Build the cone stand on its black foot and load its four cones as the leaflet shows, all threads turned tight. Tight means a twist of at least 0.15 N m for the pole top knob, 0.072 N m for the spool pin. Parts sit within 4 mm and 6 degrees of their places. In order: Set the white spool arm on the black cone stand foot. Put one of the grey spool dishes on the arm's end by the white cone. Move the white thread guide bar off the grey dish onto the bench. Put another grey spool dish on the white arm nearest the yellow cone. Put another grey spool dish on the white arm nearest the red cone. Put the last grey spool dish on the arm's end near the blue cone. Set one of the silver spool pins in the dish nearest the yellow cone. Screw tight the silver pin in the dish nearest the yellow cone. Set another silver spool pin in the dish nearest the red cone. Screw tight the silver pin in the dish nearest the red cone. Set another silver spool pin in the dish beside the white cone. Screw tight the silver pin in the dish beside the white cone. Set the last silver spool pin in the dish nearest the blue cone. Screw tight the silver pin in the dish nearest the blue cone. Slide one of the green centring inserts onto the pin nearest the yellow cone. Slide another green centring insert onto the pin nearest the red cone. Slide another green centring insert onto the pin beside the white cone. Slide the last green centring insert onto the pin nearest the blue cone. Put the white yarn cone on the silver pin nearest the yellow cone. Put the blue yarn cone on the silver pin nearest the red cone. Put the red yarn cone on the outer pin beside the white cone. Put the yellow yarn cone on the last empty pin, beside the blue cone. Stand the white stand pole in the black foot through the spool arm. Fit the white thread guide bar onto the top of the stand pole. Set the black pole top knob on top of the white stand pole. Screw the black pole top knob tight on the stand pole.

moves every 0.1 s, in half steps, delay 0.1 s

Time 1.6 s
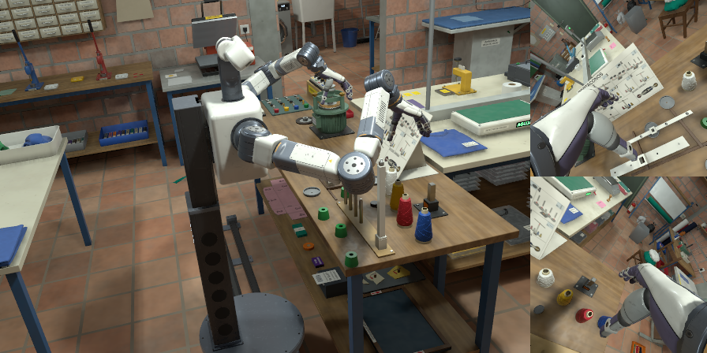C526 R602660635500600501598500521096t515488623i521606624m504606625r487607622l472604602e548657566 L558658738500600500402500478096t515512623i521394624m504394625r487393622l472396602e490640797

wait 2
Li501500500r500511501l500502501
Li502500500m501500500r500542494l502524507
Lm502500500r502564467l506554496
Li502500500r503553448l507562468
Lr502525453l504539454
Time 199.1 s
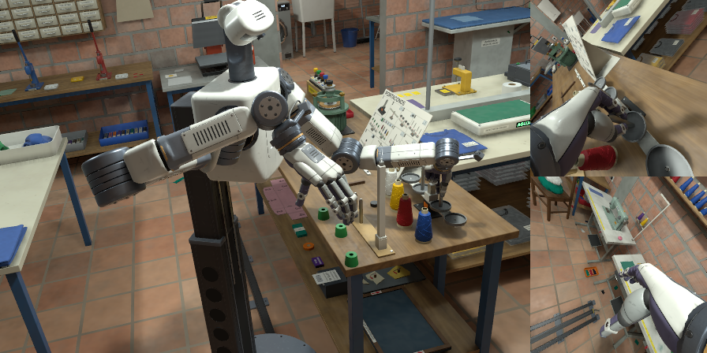C526 R517624467500600500582500443096t515488623i521606624m504606625r487607622l472604602e417596465 L632715631500600500487500401004t515464624i524446625m506443625r490460565l478461559e552676638

L500500502500562500500t501483494m500507497r500500497l501499497
L500500502500594500500i498508497r500500497e456528592
L498500502500614500500l500500498
L498498502500620498500r500500497l500500498
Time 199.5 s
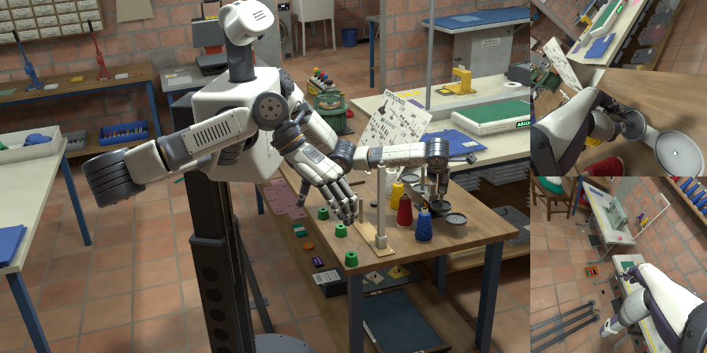C526 R517624466500600500582500443096t515488623i521606624m504606625r487607622l472604602e417596465 L633715631500600500444500417003t516463624i524445625m506443625r490460561l479460555e545681653

L498500500500620498500
L500500500500620500500r500499497l500499498e474474621
L500498500500620500500
L500498500498618500500
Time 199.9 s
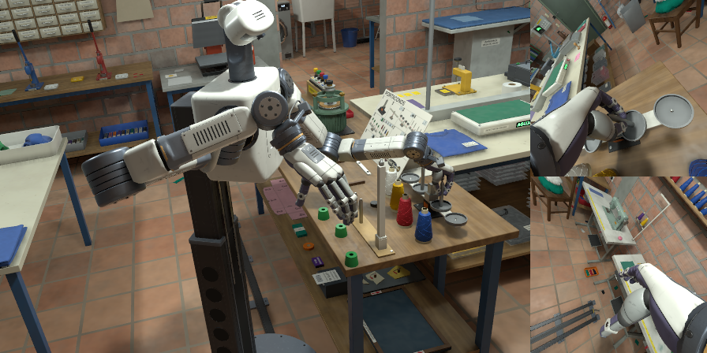C526 R517624467500600500582500443096t515488623i521606624m504606625r487607622l472604602e417596465 L632715631500600501401500483003t516463624i524445625m506443625r490459558l479460553e539677675

L500498500498614500500r499499498l500499498
L502498500498608498500
L502498500498604498500
L502498500498600500500t499484494r500498499
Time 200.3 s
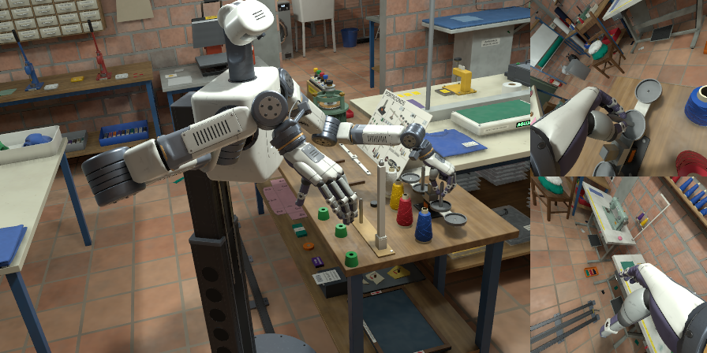C526 R517624467500600500582500443096t515488623i521606624m504606625r487607622l472604602e417596465 L632715631500600501417500555003t516463624i523445625m506443625r490458556l478459551e543666688

L502498500498602500500
L502498500498606500500
L502498498498612500500
L502498498500618500500
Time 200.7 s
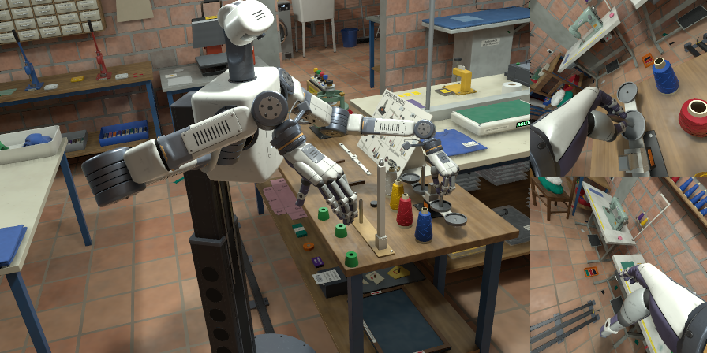C526 R517624467500600500582500443096t515488623i521606624m504606625r487607622l472604602e417596465 L632715632500600500471500596003t516463624i523445625m506443625r490457556l478458551e554660681

L502498498500606500500
L499498496500566500500
L499496496500526500500
hold
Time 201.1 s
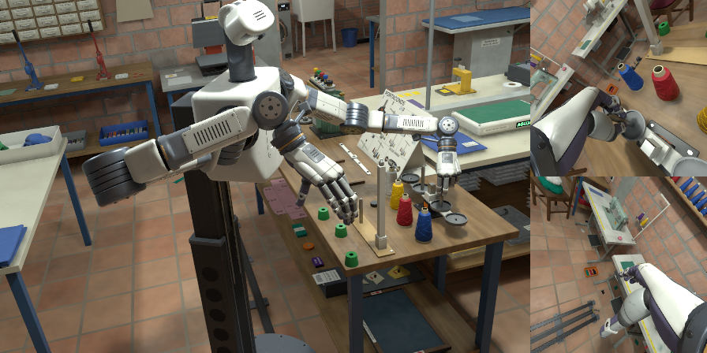C526 R517624467500600500582500443096t515488623i521606624m504606625r487607622l472604602e417596465 L633715632500600499527500596003t516463624i523445625m506444625r490457556l478458551e565655670

hold
hold
L499498496
Lt499489496i499505498m500505497
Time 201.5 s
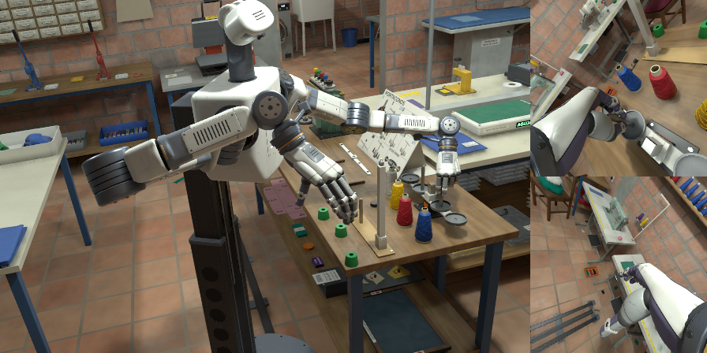C526 R517624467500600500582500443096t515488623i521606624m504606625r487607622l472604602e417596465 L632715632500600499529501596003t516463624i523445625m506444625r490457556l478458551e565654669

L499498496500496500500t500497499i500502499m500501499
L499498496500492500500t500501500i500499500m500499500
L500498498500482500500t500503500i500496500m500496500
L500498498502468500500t500503499i500495500m500495500
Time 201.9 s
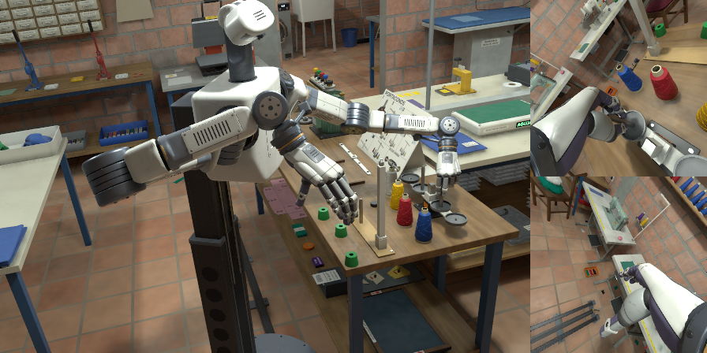C526 R517624467500600500582500443096t515488623i521606624m504606625r487607622l472604602e417596465 L632715631500600499526501596007t516466625i524445625m506443625r490457556l478458551e564655671

L500500500502434502500t500502499i500496500
L500502500500402502500
L498500500498388500500
L496498501498390498500i500498500r500502502l500501501e422544549
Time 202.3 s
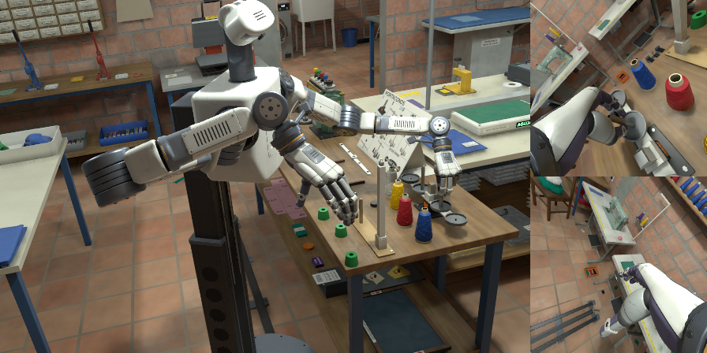C526 R517624466500600500582500443096t515488623i521606624m504606625r487607622l472604602e417596465 L633715631500600501488499599014t516468624i524440625m506438625r490457556l478458551e556660679

L498498500500394498500r500501504l500501503
L500502498500396500500t499500501r500502507l501503504e445544508
L502500498500396500500m500499501l501501506
L502502498498390500500r500500504l500500504
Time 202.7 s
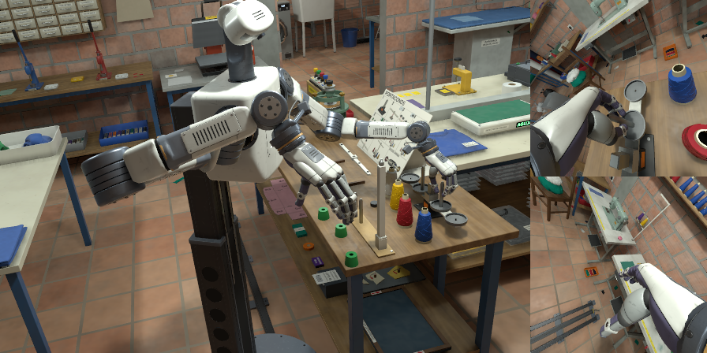C526 R517624467500600500582500443096t515488623i521606624m504606625r487607622l472604602e417597465 L632715631500600500420500560015t515469624i524438625m506438625r490459561l479461554e541669686

L502500500500384500500r500500502l500500503
L500502500500380500500r500500502l500500502
L500500500502378500500
L500502500502376502500r500500502
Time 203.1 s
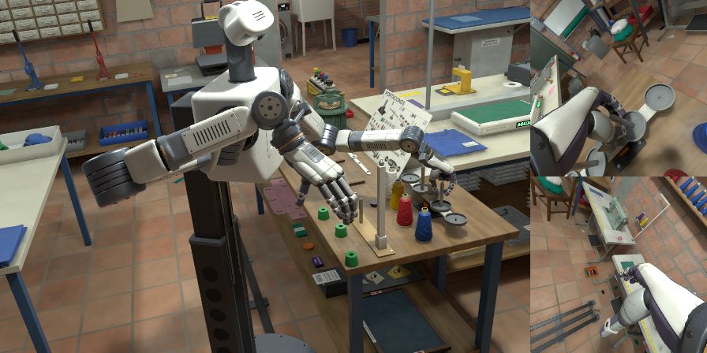C526 R517624467500600500582500443096t515488623i521606624m504606625r487607622l472604602e417597465 L632715631500600498401500488015t515468625i524438625m506437626r490459564l478461558e539680671

L502500500502376502500r500501501
L500502498500378502500
L498500498502394502500
L497502496503436504500l500500501
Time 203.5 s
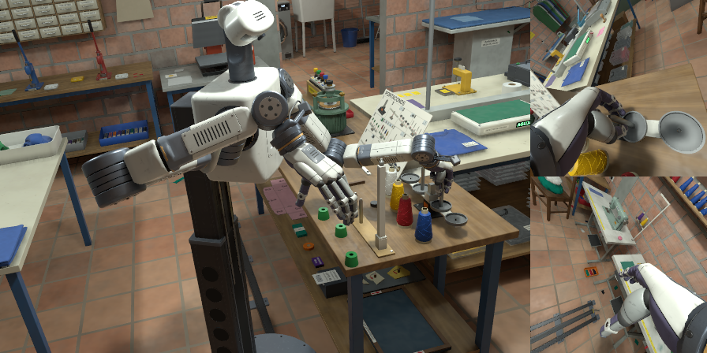C526 R517624467500600500582500443096t515488623i521606624m504606625r487607622l472604602e417597465 L633714632501600498434500425015t515468625i524438625m506437626r490460566l478461559e543682653

hold
hold
L498500500
Lt500496500i500503500m500504500
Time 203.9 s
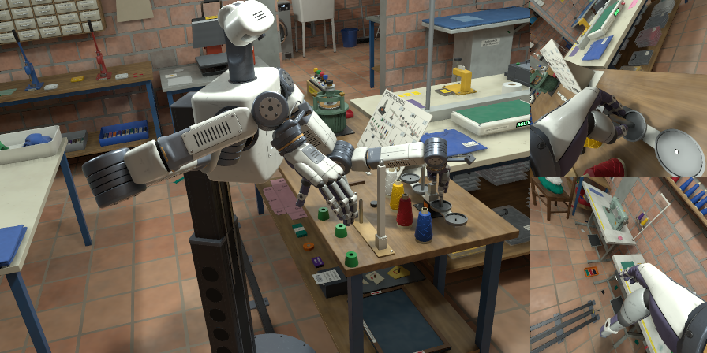C526 R517624466500600500582500443096t515488623i521606624m504606625r487607622l472604602e417597465 L633715631501600500458500409015t515468625i524438625m506437626r490460566l478461560e547680644

L500500498500502500500t500495500i500504500m500506500
L500502500500506500500t500495500i500504500
L500502500500508500500t500495500i500505500m500506500
L500502502500510500500t500500499i500505500m500501499
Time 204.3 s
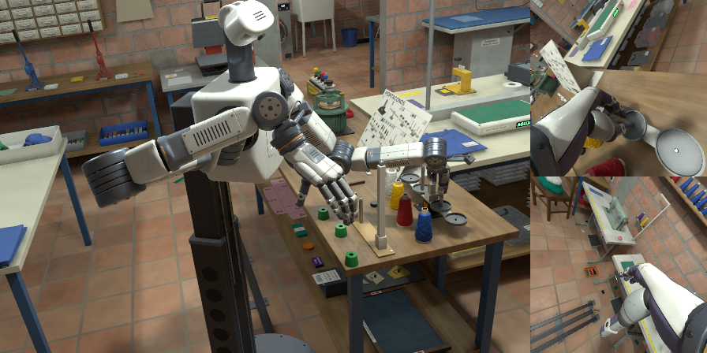C526 R517624466500600500582500443096t515488623i521606624m504606625r487607622l472604602e417597465 L632715631500600500455500411007t515465625i524442625m506442626r490460566l478461560e546680645

L500504502500510500500t500498499i500501500m500502499
L500504502500510500500t501491497i499502499m500504498l501500499
L500502500500514500500t502483495i498505498m499507497r500500497l501500497
L500502500500524500500t502481494i498506497m499507497
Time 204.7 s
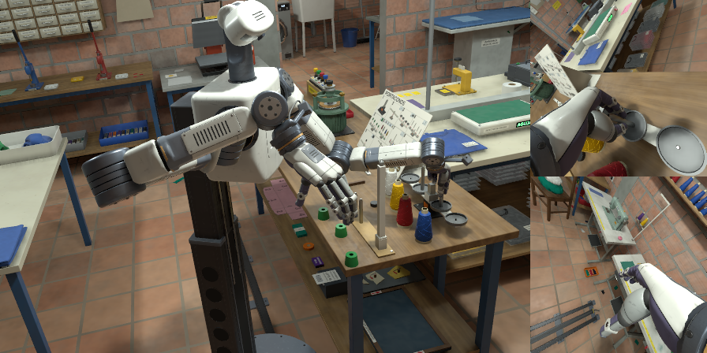C526 R517624467500600500582500443096t515488623i521606624m504606625r487607622l472604602e417597465 L632715631500600500449500414005t515464624i524443625m507444625r490460566l479461559e545681647

L500502502500554500500t501483494i499507497r500500497
L500502502500588500500t501483494i499508497m500508497r500500497l501500498e469504593
L500502502500612500500t501482493i498510496m500509496l501500498
L500502502500620500500t501480492m500510495r500500497l501500498
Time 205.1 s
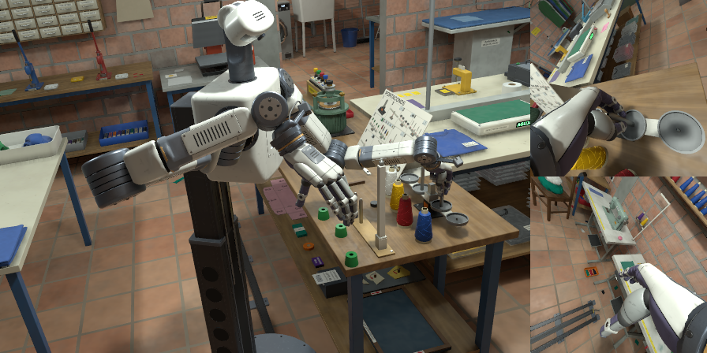C526 R517624466500600500582500443096t515488623i521606624m504606625r487607622l472604602e417597465 L633715631500600500418500442003t516462624i524443625m506445625r490460562l479461556e540682662

L500502500500622500500r500500497l500500498
L500500498498620500500i498510496l500500498
L500500498498614500500t500480492m499509495r500499497l500500498
L500500498498610500500
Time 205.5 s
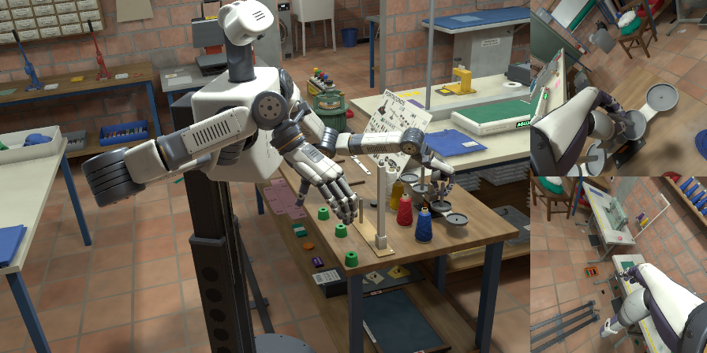C526 R517624467500600500582500443096t515488623i521606624m504606625r487607622l472604602e417597465 L632715632500600501400500509003t516462624i524443625m506445625r490460559l479461554e538677678

L502500498498606498500t498486495i498508497m500506497l500499498
L502498498498604498500t498486495r499499499
L502498498498604500500t497485494i498509497
L502498498498608500500t495483493i498511496r499498499l500499499
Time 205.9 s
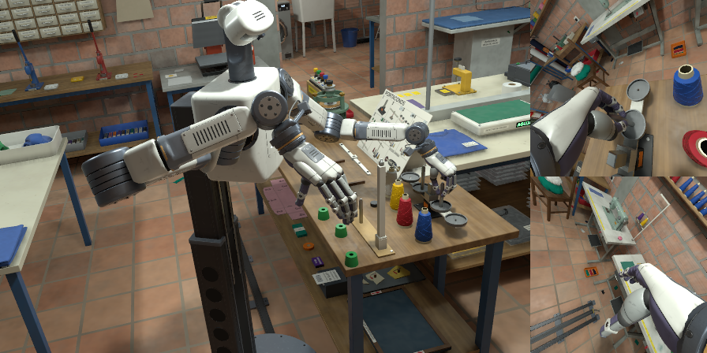C526 R517624467500600500582500443096t515488623i521606624m504606625r487607622l472604602e417597465 L632715632500600500437500578002t519462624i524442625m506447624r490459557l479460552e547664686

L501500496498614500500t494481492i498512495m500505498
L499500496500618500500i497513495m500504498
L499498494500610500500t492482493m500502499l500499500
L499498494500572500500t490483493r500499500
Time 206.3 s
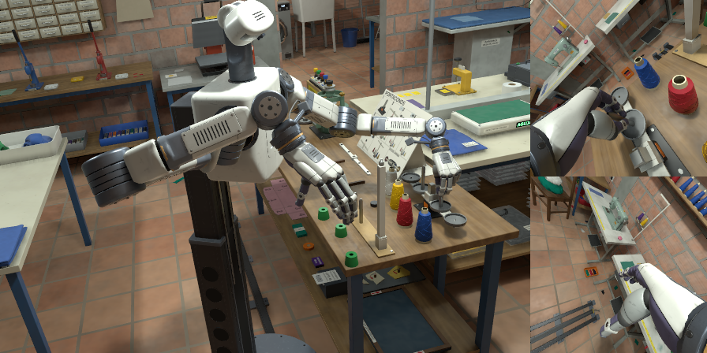C526 R517624467500600500582500443096t515488623i521606624m504606625r487607622l472604602e417597465 L633715632500600500507500600000t522459623i524442625m506450623r490458556l478459551e562657673

L499498496500532500500t488484493i498514494
Lt486484492m501498500
hold
L499498494
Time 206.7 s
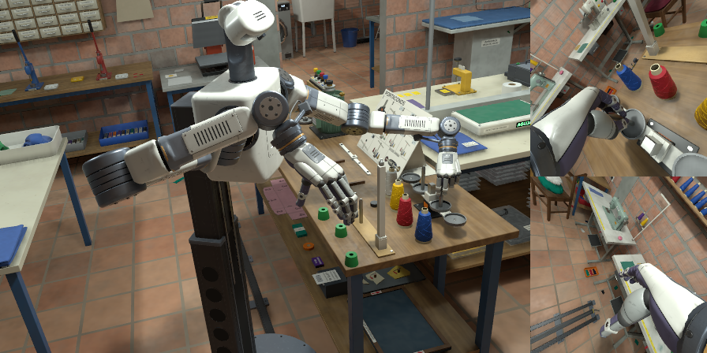C526 R517624467500600500582500443096t515488623i521606624m504606625r487607622l472604602e417597465 L633715632501600500529500596000t523458623i525442625m506450623r490457556l478458551e565655669

hold
Lt495491497i497509497
Lt498498499i499502499
Lt500501500i500498500m500498500
Lt499503500i500497500m500496500
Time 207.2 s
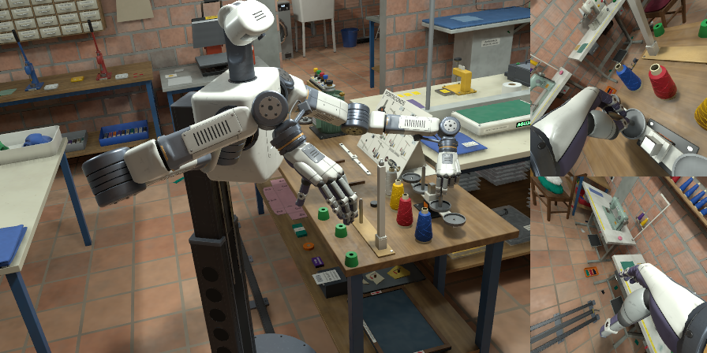C526 R517624467500600500582500443096t515488623i521606624m504606625r487607622l472604602e417597465 L633715632501600500529500596000t525459623i525441625m506451622r490457556l478458551e565655669

Lt497507500i500494500m500490501r500500501l500500501
Lt493513501i499489500m500485502r500502503l501502503
Lt490514501i499493500m500481503r500503504l501503504
Li499497500m500490502r500502507l500501504
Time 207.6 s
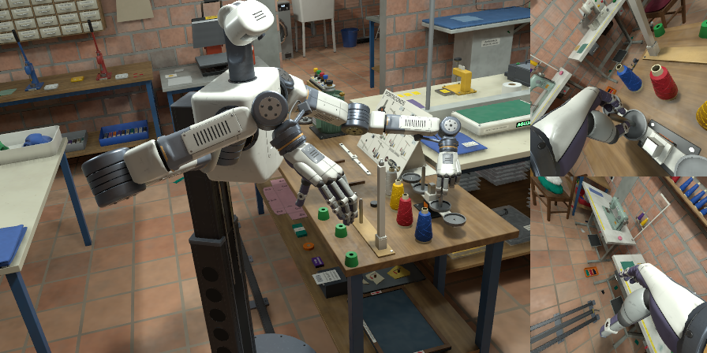C526 R517624466500600500582500443096t515488623i521606624m504606625r487607622l472604602e417597465 L633715631501600500529500596017t521469624i525433625m506439624r490458558l478459553e565655669

Lt496503500m500497501l500501502
Lr500500504l500500502
Lt500498500r500500502
Lr500500502l501500502
L500492500
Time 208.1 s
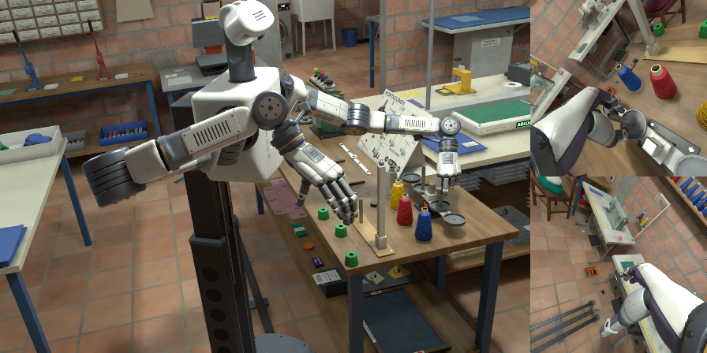C526 R517624467500600500582500443096t515488623i521606624m504606625r487607622l472604602e417597465 L633715631500600500529500596026t515474624i524432625m506433625r490460565l478460557e565655669

L500470500l500500502
L496448503l500500502
L483430505
L461432509500496500500
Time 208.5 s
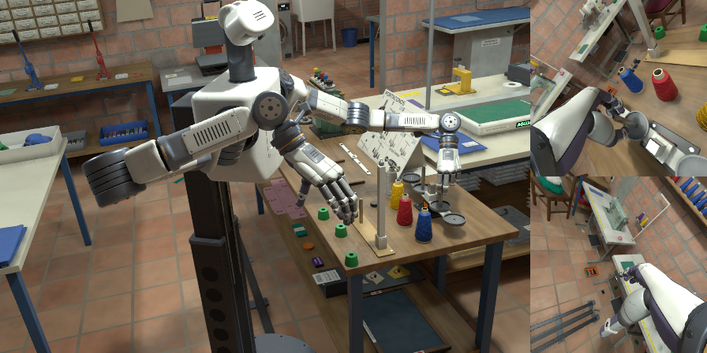C526 R517624466500600500582500443096t515488623i521606624m504606625r487607622l472604602e417597465 L632708631501600500529500596026t515474624i524432625m506433625r490460566l478461559e564654673

L428456516498492500500e441510588
L399484523498486502500
L389500525498478502500
L396502522500470500500
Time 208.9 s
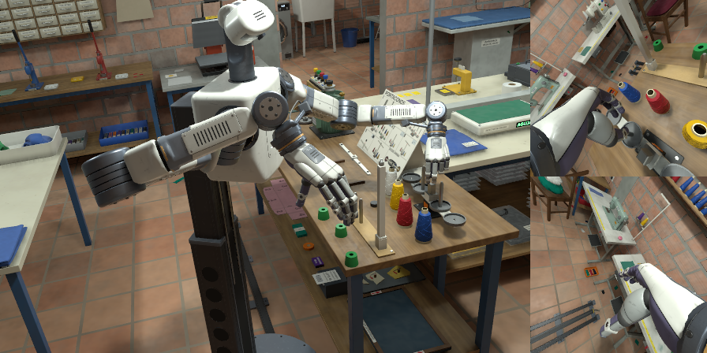C526 R517624466500600500582500443096t515488623i521606624m504606625r487607622l472604602e417596465 L617701635501600500523500597026t515474624i524432625m506433625r490460566l478461559e550656691

L417500515500462500500
L437500512498460502500
L449500510498458502500
L451502509500458500500
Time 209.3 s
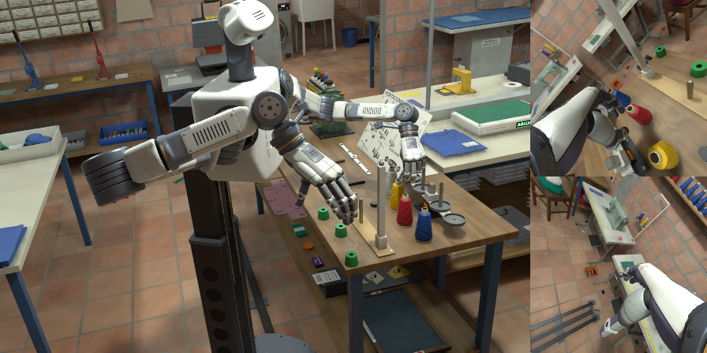C526 R517624467500600500582500443096t515488623i521606624m504606625r487607622l472604602e417596465 L602701638500600500498500600026t515474624i524432625m506433625r490460566l478461559e534653706

L449500510500458500500
L449500512500460500500
L449500512498458500500
L451500509500458500500
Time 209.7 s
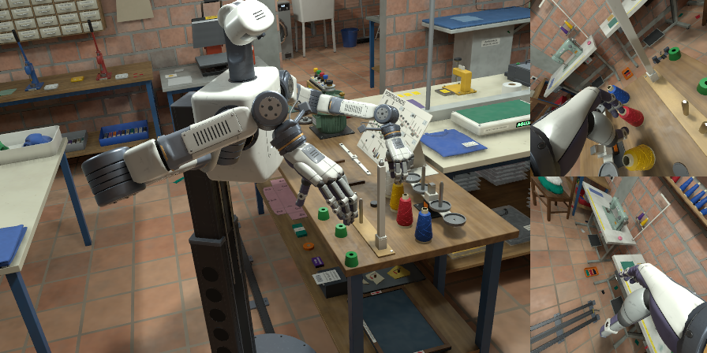C526 R517624467500600500582500443096t515488623i521606624m504606625r487607622l472604602e417596465 L592701640501600500470500595026t515474624i524432625m506433625r490460566l478461559e524644716

L453500509500458500500
L457502508500460500500
L461504507498460500500
L467506506498458502500
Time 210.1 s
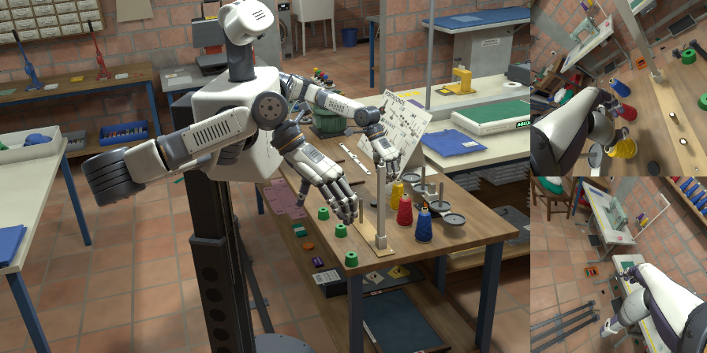C526 R517624467500600500582500443096t515488623i521606624m504606625r487607622l472604602e417596465 L583701641501600500445500584026t515474624i524432625m506433625r490460566l478461559e516635722

L474506505500458502500
L480508504500458500500
L482508503500458500500
L482508503500458500500
